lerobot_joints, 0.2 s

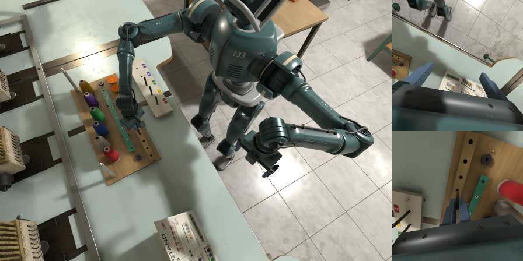R joints 86 29 -104 80 -91 73 -54, 525 -152 113, 0 0 -100, 97 26 0, 8. L joints 124 75 -98 111 109 -110 40, 362 359 385, 0 0 -100, 0 100 0, 110. Torso joints 474. Base. Camera 673 399 1068, -33 -32 -89, -74 68 3
{"right_j1.pos": 86.2, "right_j2.pos": 29.4, "right_j3.pos": -104.1, "right_j4.pos": 80.2, "right_j5.pos": -90.6, "right_j6.pos": 73.5, "right_j7.pos": -53.7, "right_grip.pos": 8, "left_j1.pos": 124.4, "left_j2.pos": 74.6, "left_j3.pos": -97.6, "left_j4.pos": 111.5, "left_j5.pos": 108.6, "left_j6.pos": -110.2, "left_j7.pos": 39.7, "left_grip.pos": 100, "t1.pos": 473.6, "forward.pos": 0.0, "left.pos": 0.0, "turn_left.pos": 0.0}

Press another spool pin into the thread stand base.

{"right_j1.pos": 86.2, "right_j2.pos": 29.6, "right_j3.pos": -104.1, "right_j4.pos": 80.4, "right_j5.pos": -90.7, "right_j6.pos": 73.5, "right_j7.pos": -53.6, "right_grip.pos": 0, "left_j1.pos": 124.4, "left_j2.pos": 74.6, "left_j3.pos": -97.6, "left_j4.pos": 111.5, "left_j5.pos": 108.6, "left_j6.pos": -110.2, "left_j7.pos": 39.7, "left_grip.pos": 100, "t1.pos": 473.6, "forward.pos": 0.0, "left.pos": 0.0, "turn_left.pos": 0.0}
